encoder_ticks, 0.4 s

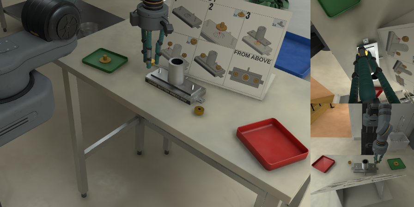R joints 1 -4 42 103 -10 40 -126, 597 16 75, 0 0 -100, 88 48 0, 30. Torso joints 867. Base. Camera -226 -688 722, 61 50 -61, 66 -75 4
2060,2004,2530,3220,1933,2506,611,30,867,0,0,2048

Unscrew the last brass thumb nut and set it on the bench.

1949,2081,2574,3328,1974,2330,1171,0,867,0,0,2048
